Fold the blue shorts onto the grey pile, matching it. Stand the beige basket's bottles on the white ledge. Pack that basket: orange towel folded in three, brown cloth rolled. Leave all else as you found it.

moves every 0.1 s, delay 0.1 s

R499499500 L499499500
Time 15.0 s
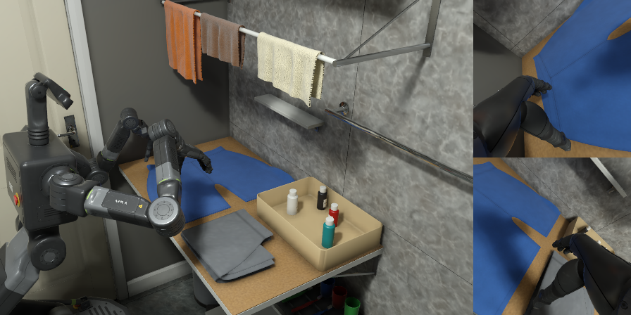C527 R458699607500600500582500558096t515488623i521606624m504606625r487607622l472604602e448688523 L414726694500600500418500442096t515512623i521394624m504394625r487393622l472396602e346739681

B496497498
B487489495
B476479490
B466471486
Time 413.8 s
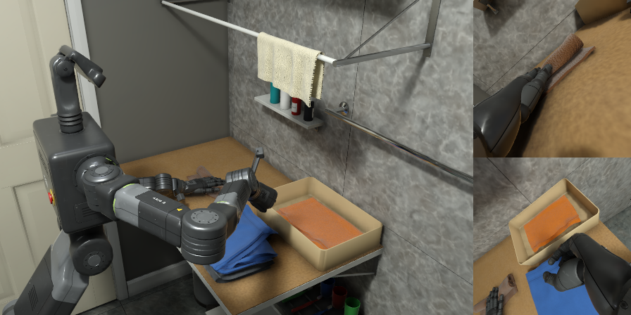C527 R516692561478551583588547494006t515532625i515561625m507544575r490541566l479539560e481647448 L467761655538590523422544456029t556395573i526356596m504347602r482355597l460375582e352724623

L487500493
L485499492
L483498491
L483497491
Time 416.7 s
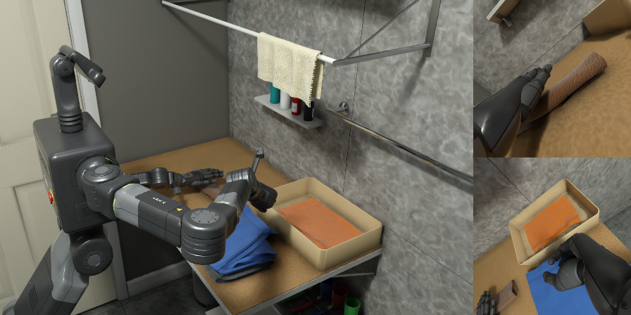C527 R516692561479551583588547494006t515532625i515561625m507544575r490541566l479539560e481647448 L466751656543587525425550457029t556395573i526356596m504347602r482355597l460375583e349724624

hold
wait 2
L503501502500500499500
L506502504
L508504505501500499500
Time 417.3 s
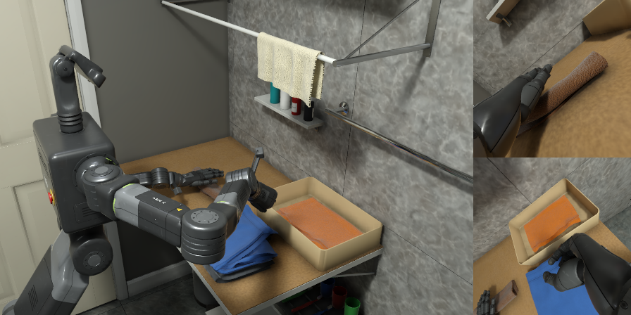C527 R516692561478551583588547494006t515532625i515561625m507544575r490541566l479539560e481647448 L467751656544586525425550457029t556395573i526356596m504347602r482355597l460375583e350724624

L508506505
L507509505
L506511504500500499500
L504512503
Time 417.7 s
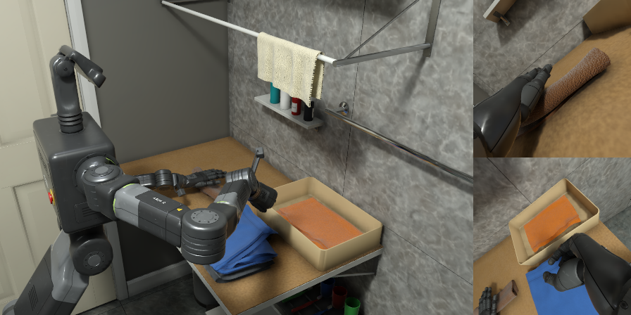C527 R516692561478551583588547494006t515532625i515561625m507544575r490541566l479539560e481647448 L470754658544586526425551457029t556395573i526356596m504347602r482355597l460375583e353724623

L502512502
L501510501
L500508500
L497505500
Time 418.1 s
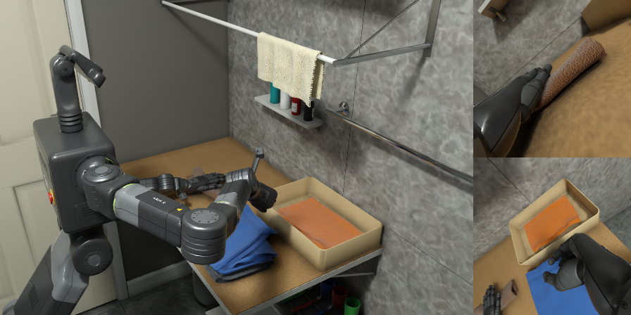C527 R516692561478551583588547494006t515532625i515561625m507544575r490541566l479539560e481647448 L472759659545586526426552457029t556395573i526356596m504347602r482355597l460375583e355726621

L494502498e495500500
L492500497e492499499
L491500496e492500497
L490501495e490501495
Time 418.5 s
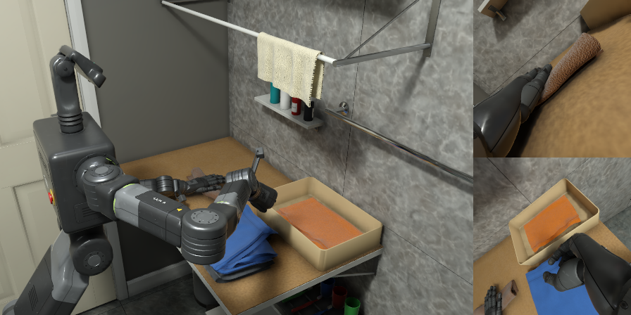C527 R516692561478551583588547494006t515532625i515561625m507544575r490541566l479539560e481647448 L469760658545586526426552457029t556395573i526356596m504347602r482355597l460375583e352725620

L488501494e488501494
L486500493e486500493
L485500492
L484500492
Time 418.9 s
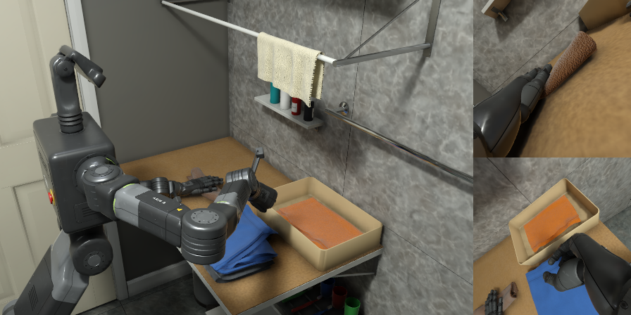C527 R516692561478551583588547494006t515532625i515561625m507544575r490541566l479539560e481647448 L465760655545586526426552457029t556395573i526356596m504347602r482355597l460375583e348726618

L485500492
L486500493
L487500493
L489499494
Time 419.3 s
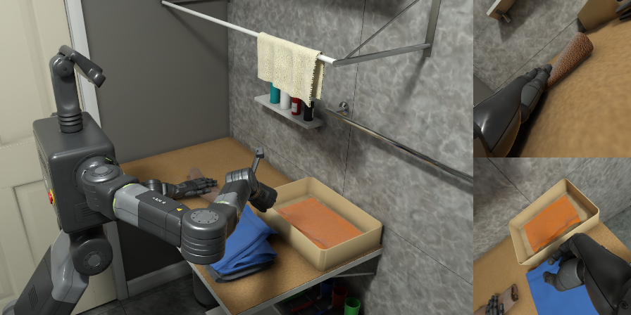C527 R516692561478551583588547494006t515532625i515561625m507544575r490541566l479539560e481647448 L459760652545586526426552458029t556395573i526356596m504347602r482355597l460375583e342725615

L491500495
L493500496
L494500498
L496500499
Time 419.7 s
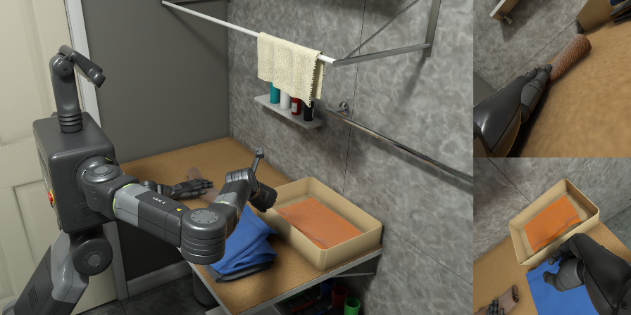C527 R516692561478551583588547494006t515532625i515561625m507544575r490541566l479539560e481647448 L455760649545586526426552458029t556395573i526356596m504347602r482355597l460375583e338725612

hold
hold
hold
L498500499
L495500498
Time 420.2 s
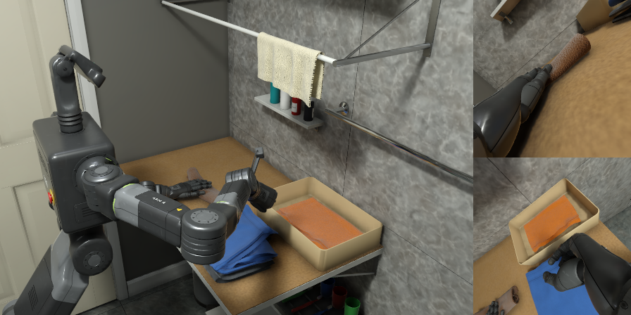C527 R516692561478551583588547494006t515532625i515561625m507544575r490541566l479539560e481647448 L454760649545586526426552458029t556395573i526356596m504347602r482355597l460375583e338725612

L492500496
L490500495
L487501494
L486500493
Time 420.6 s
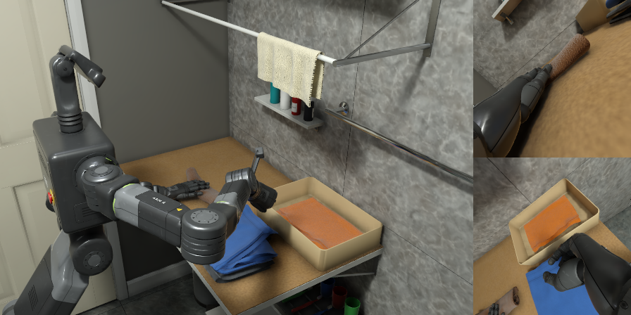C527 R516692561478551583588547494006t515532625i515561625m507544575r490541566l479539560e481647448 L451760647545586526426552458029t556395573i526356596m504347602r482355597l460375583e335724610

L484500492
L484499492
L484499492
L485499492
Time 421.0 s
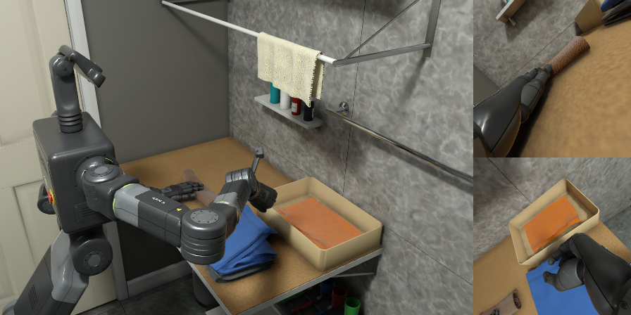C527 R516692561478551583588547494006t515532625i515561625m507544575r490541566l479539560e481647448 L444760643545585526426552458029t556395573i526356596m504347602r482355597l460375583e327722604

L487500493
L489499494
L492499496
L494499497
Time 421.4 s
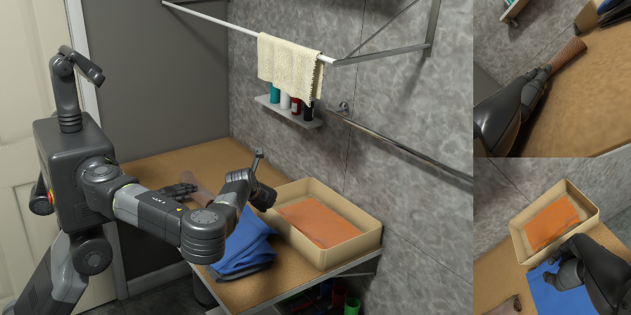C527 R516692561479551583588547494006t515532625i515561625m507544575r490541566l479539560e481647448 L439760640545586526426552458029t556395573i526356596m504347602r482355597l460375583e324721601

L496500499e496498500
Le498499502
hold
hold
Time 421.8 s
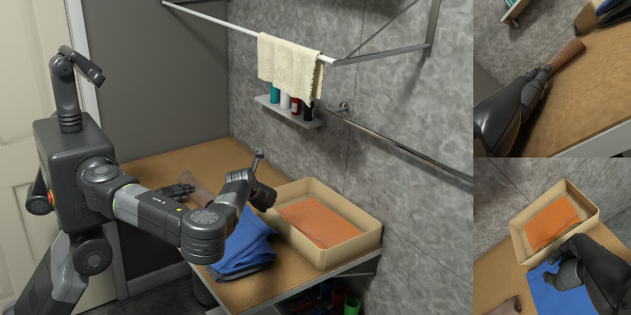C527 R516692561479551583588547494006t515532625i515561625m507544575r490541566l479539560e481647448 L438760639545585526426552458029t556395573i526356596m504347602r482355597l460375583e322720600

hold
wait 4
L501494502
L501486502499500501500
L502480502498500503500
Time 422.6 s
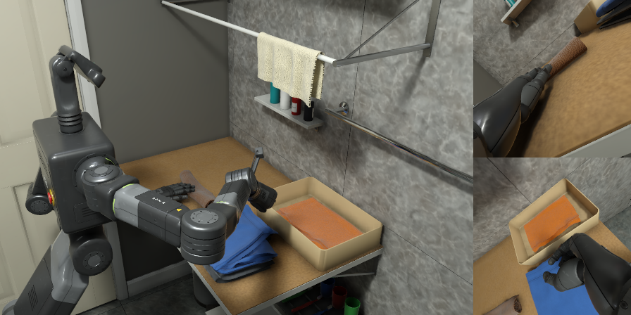C527 R516692561479551583588547494006t515532625i515561625m507544575r490541566l479539560e481647448 L438757640544586526426551457029t556395573i526356596m504347602r482355597l460375583e322720603

L503478502498500504500
L505476504497500505500
L507473506496500506500
L510471507496500507500
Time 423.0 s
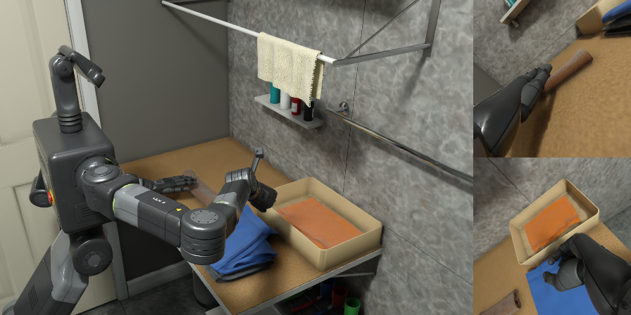C527 R516692561479551583588547494006t515532625i515561625m507544575r490541566l479539560e481647448 L439747641538590522422544455029t556395573i526356597m504347602r482355597l460375583e323718614

L513470509496500508500
L516471510496500508500e530498537
L517473511496500507500
L517477512496500506500
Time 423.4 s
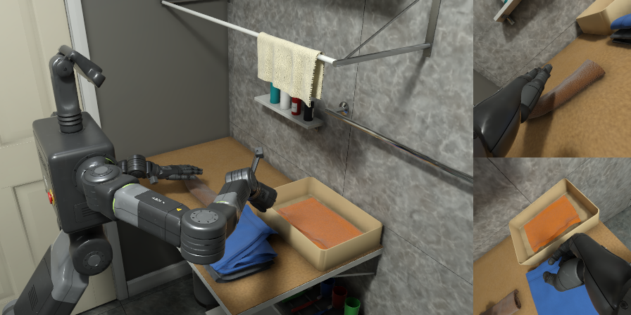C527 R516692561479551583588547494006t515532625i515561625m507544575r490541566l479539560e481647448 L444737644529594518419534453029t556395573i526356597m504347602r482355597l460375583e331718625

L516481511496500506500
L514483510497500505500
L512486509498500503500
L507492506499500502500
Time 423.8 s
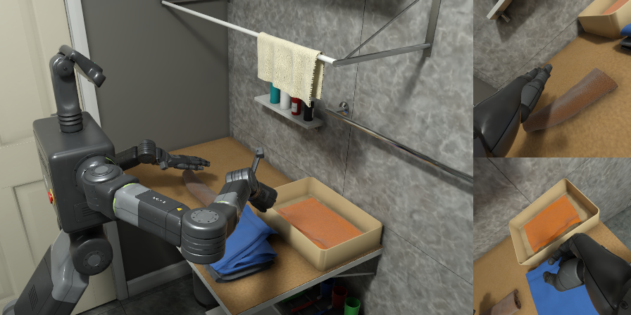C527 R516692561479551583588547494006t515532625i515561625m507544575r490541566l479539560e481647448 L450730648522597513416526452029t556395573i526356597m504347602r482355597l460375583e344717635

hold
L500499500
L500499500
hold
Lt503502500i500502502
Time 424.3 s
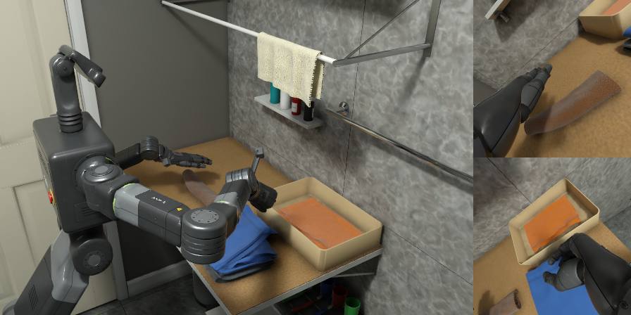C527 R516692561478551583588547494006t515532625i515561625m507544575r490541566l479539560e481647448 L452728649521597513416524451029t556395573i526356597m504347602r482355597l460375583e348717637

Lt517516509i498510511m500507507r500502503l500501501
Lt523543528i497521519m500517515r502510510l502504505
Lt506572544i496530523m500533520r504524519l505509511
Lt464590544i496528518m500535515r504530519l509516515
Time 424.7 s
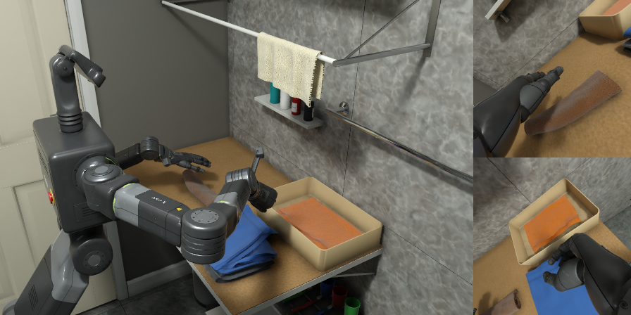C527 R516692561478551583588547494006t515532625i515561625m507544575r490541566l479539560e481647448 L452728649521597513416524451040t576419588i524370611m504358612r483361603l461377586e348717637

Lt439579526m500529509r503524513l510516514
Lt449548508i499509504m500516503r502516507
Lt473523497r501508503l503506504
Lt491509498
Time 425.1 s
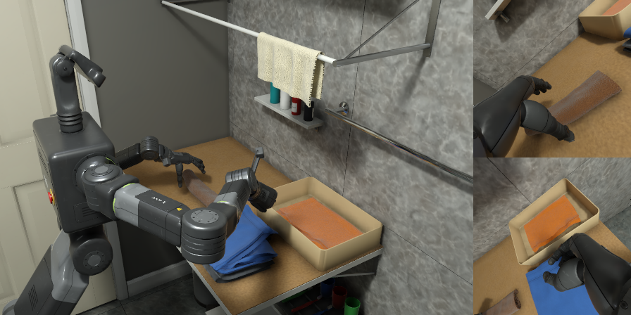C527 R516692561478551583588547494006t515532625i515561625m507544575r490541566l479539560e481647448 L452728649521597513416524451096t519508624i521394624m505393625r487391621l471395601e348717637

Lt496504499
L500500501t498492501i500505501m499506500r500506500l501503502
L502502502499500501500t499489501i500511501m499512500r500512500l501507504
L504503503498500502500t500489501i500512501m500513500r500512500l501508504
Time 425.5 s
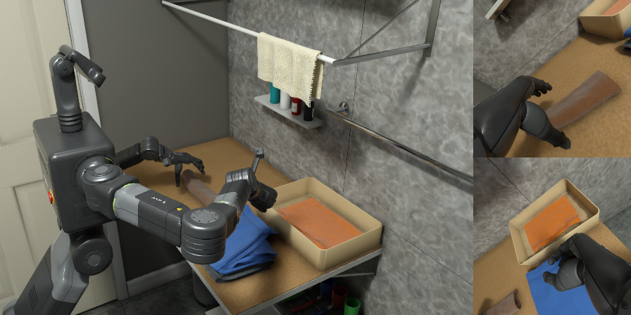C527 R516692561478551583588547494006t515532625i515561625m507544575r490541566l479539560e481647448 L452729649521597513416524451095t515507624i521397625m504397625r488396622l472397603e348717637

L505504503498500503500t500489500i500512500m500513500r500512500
L505504503498500503500t500488500i500512500m500512500r500512500l500506503
L505504503499500503500t500499500i499500500m500501500r500506500l500507503
L504506504499500503500t500490500i500505500m500503500r500507500l500510502
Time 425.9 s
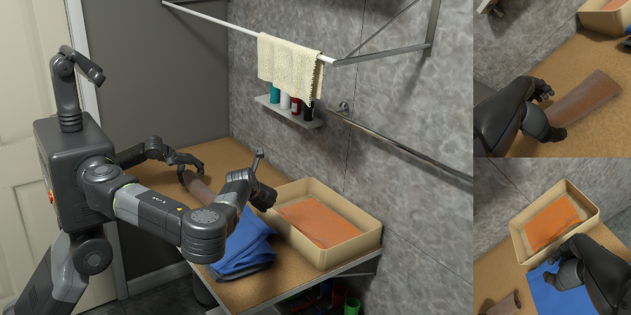C527 R516692561479551583588547494006t515532625i515561625m507544575r490541566l479539560e481647448 L454730650517598510415519451065t515493624i521413626m504413625r488412621l472406607e351717638

L504507503498500503500t500498500i500502500m500502500r500502500l500506501
L504508503497500503500i500503500m500505500r500504500l500504500
L504507503498500504500t500499500m500501500
L504508503498500504500t501487499i500507500m500503500
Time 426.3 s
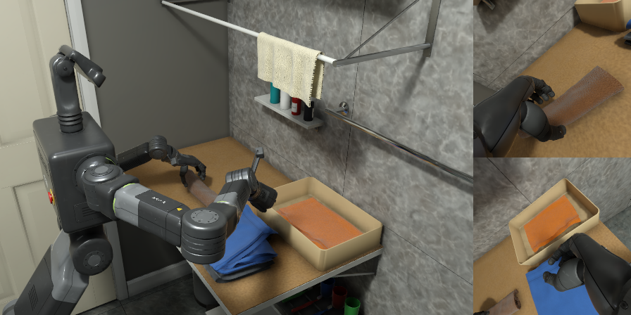C527 R516692561479551583588547494006t515532625i515561625m507544575r490541566l479539560e481647448 L455734652511599507414513450060t515490625i521415626m504415625r488417622l472414609e355717639

L503509501498500503500t500499500i500501500
L501509501498500503500t500497500i500502500
L500509501t499506500
L500509501499500501500
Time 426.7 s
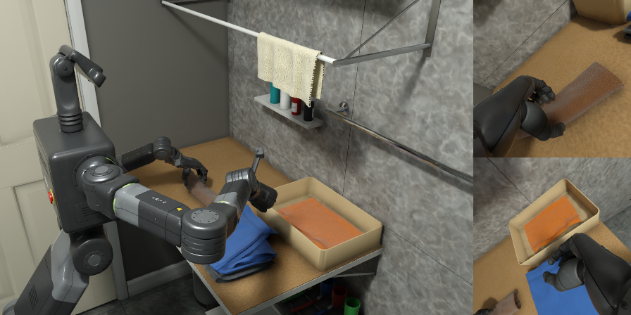C527 R516692561478551583588547494006t515532625i515561625m507544575r490541566l479539560e481647448 L456738652507600505414508450053t515486625i521417626m504417625r488417622l472415609e357717639

L500510501t500503500
L500509501500500501500
L499508500500500501500
L499507500
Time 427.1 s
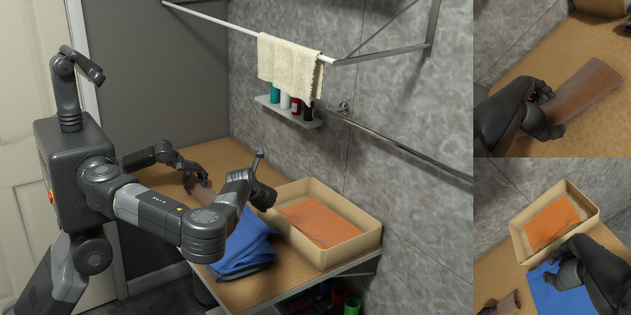C527 R516692561478551583588547494006t515532625i515561625m507544575r490541566l479539560e481647448 L456742652506600504414507450056t515489624i521417626m504418625r488417622l472415609e357717638

L500508501499500501500
L500506501
hold
hold
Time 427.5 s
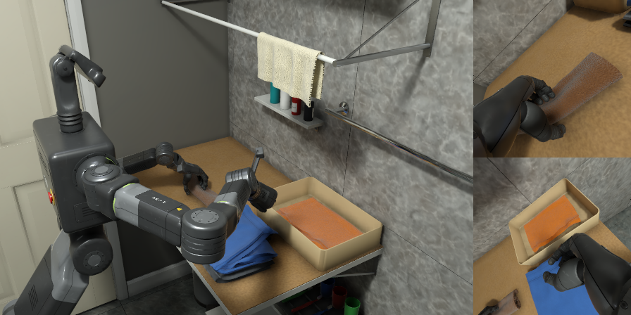C527 R516692561478551583588547494006t515532625i515561625m507544575r490541566l479539560e481647448 L456745652505600503414505450056t515489624i521417626m504418625r488417622l472415609e357718637

hold
hold
hold
L499499500
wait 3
L499500500t500495500i500504500m500505500r500505500l500505500
L499501500
L500502500t500495500i500505500m500505500r500505500l500505500
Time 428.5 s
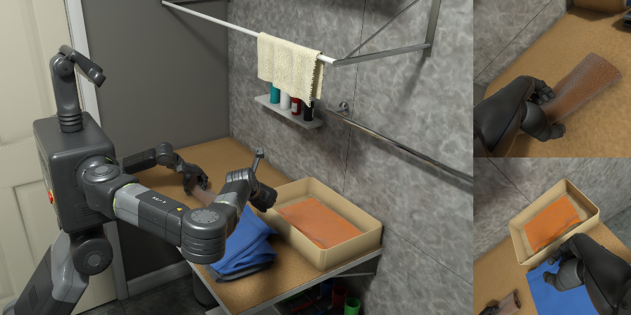C527 R516692561478551583588547494006t515532625i515561625m507544575r490541566l479539560e481647448 L456745652505600503414506450052t515487625i521419626m504420625r488420622l472417609e357718637

L500502500t500496500i500505500m500505500r500505500l500505500
Lt500496500i500506500m500505500r500505500l500505500
Lt500496500i500506500m500505500r500505500l500505500
Lt500496500i500506500m500505500r500505500l500505500
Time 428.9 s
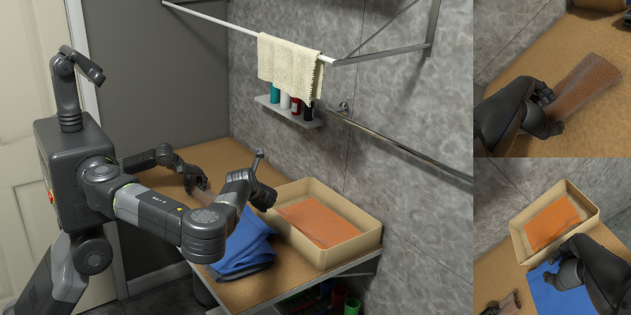C527 R516692561478551583588547494006t515532625i515561625m507544575r490541566l479539560e481647448 L456745652505600503414506450041t515482625i521425626m504426625r488426622l472424609e356718637

Lt500496500i500507500m500505500r500505500l500505500
Lt500496500i500507500m500505500r500505500l500505500
Lt500495500i500507500m500505500r500505500l500505500
Lt500495500i500508499m500505500r500505500l500505500
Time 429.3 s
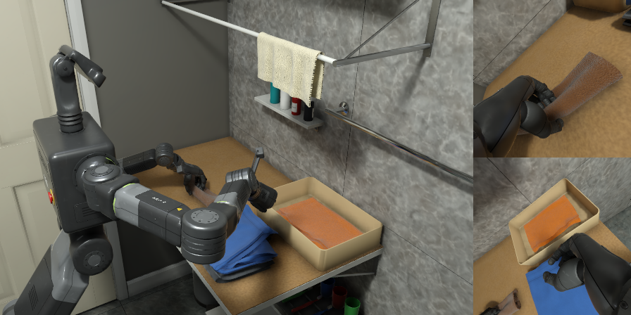C527 R516692561478551583588547494006t515532625i515561625m507544575r490541566l479539560e481647448 L456745652505600503414506450031t515478625i521432626m504431625r488431622l472430609e356718637

Lt500495500i500508499m500505500r500505500l500505500
Lt500495500i500508499m500505500r500505500l500505500
Lt500494500m500505500r500506500l500505500
Lt500494500i500507500m500505500r500506500l501505500
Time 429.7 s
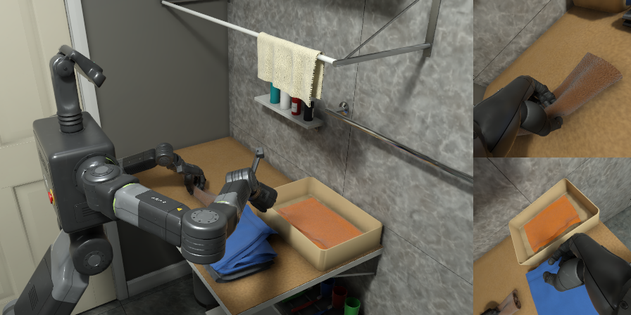C527 R516692561478551583588547494006t515532625i515561625m507544575r490541566l479539560e481647448 L456745652505600503414506450021t515473625i521438626m504436625r488437622l472436609e356718637

Lt500493500i500507500m500505500r500506500l501505500
Lt499492499i500508499m500506500r500506500l500505500
Lt499491499i500510499m500506500r500506499l500505500
Lt500496499i500505498m500507499r500507499l500505500
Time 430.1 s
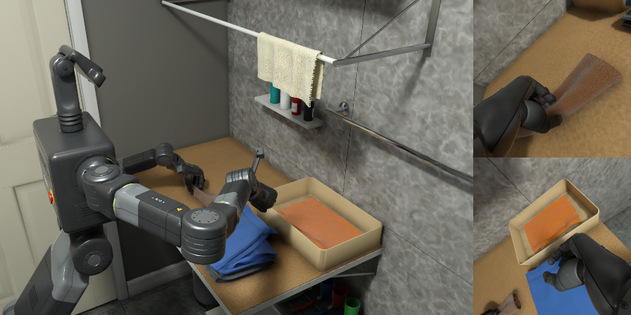C527 R516692561478551583588547494006t515532625i515561625m507544575r490541566l479539560e481647448 L456745652505600503414506450014t515470626i521441627m504441626r487444622l472443609e357718637

Lm500507499r500507499l500505500
Lm500508499l500505500
Lm500508499r500506500l500505500
Lt500489498i499506499m500503498r500503500l500502500
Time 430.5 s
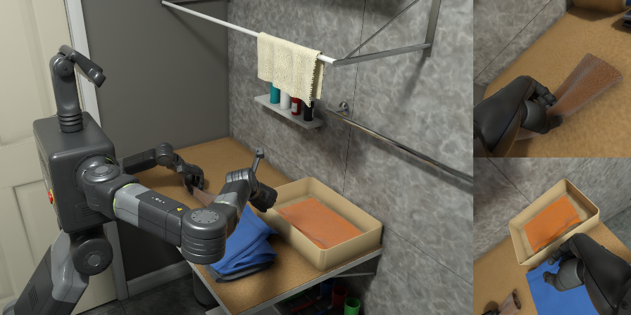C527 R516692561478551583588547494006t515532625i515561625m507544575r490541566l479539560e481647448 L456745652505600503414506450013t515472626i521442626m504445627r487449622l472448609e357718637

Lt500485496i499508498m501503497r500503499l501501500
Lt500484496
Ll500501500
Lm500505498
L499500501
L499498501
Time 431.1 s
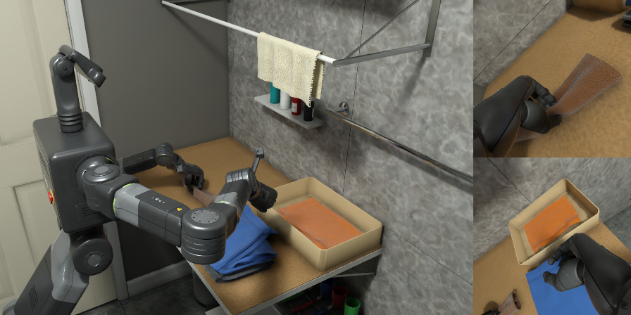C527 R516692561478551583588547494006t515532625i515561625m507544575r490541566l479539560e481647448 L456745652505600503413506450011t515470625i521443626m504444626r487450622l472451609e357718637

L499495501
L499493501
L499490501
L499488500
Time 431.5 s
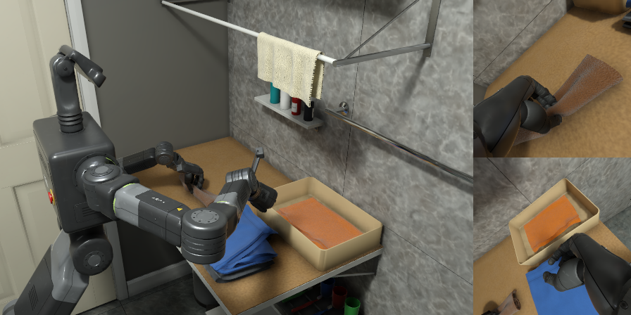C527 R516692561478551583588547494006t515532625i515561625m507544575r490541566l479539560e481647448 L456743652505600503414505450011t515470625i521443626m504444627r487450622l472451609e357718638

L500487500
L500486500
L499485501
L499484501
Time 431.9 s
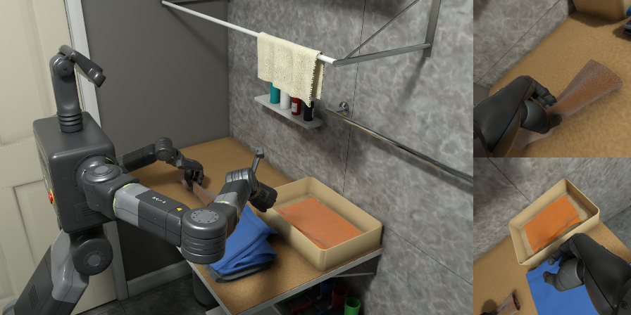C527 R516692561478551583588547494006t515532625i515561625m507544575r490541566l479539560e481647448 L456739652505600503414506450011t515470625i521443626m504444627r487451622l472451609e358717639

L500484501
L500484500
L499486500
L499486500
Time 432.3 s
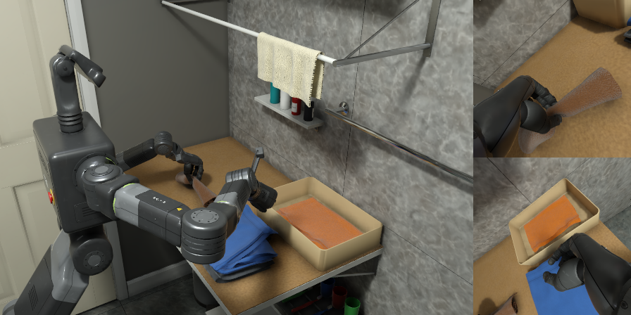C527 R516692561478551583588547494006t515532625i515561625m507544575r490541566l479539560e481647448 L456732652505600503414506450011t515470625i521443626m504444627r487451622l472451609e360715641

L500487500
L500489500
L500493500
hold
